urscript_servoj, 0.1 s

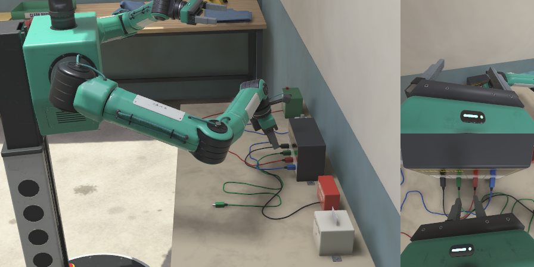R joints 68 23 -79 86 -128 80 61, 693 -68 99, 34 2 -94, 3 -100 -1, 30. L joints 61 64 -44 138 33 -49 -131, 562 195 480, 88 -47 -7, -47 -87 -12, 110. Torso joints 674. Camera 198 -1704 993, 13 88 -45, 99 -17 -4
servoj([1.1922, 0.3983, -1.3773, 1.4993, -2.2254, 1.3986, 1.0656]) # right
rq_move(186) # right
servoj([1.0611, 1.1246, -0.7633, 2.4127, 0.5805, -0.8501, -2.2828]) # left
rq_move(0) # left
set_torso([0.674])

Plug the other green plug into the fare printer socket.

servoj([1.1909, 0.5204, -1.3850, 1.6188, -2.1274, 1.3033, 0.7329]) # right
servoj([1.0607, 1.1254, -0.7633, 2.4116, 0.5809, -0.8494, -2.2829]) # left
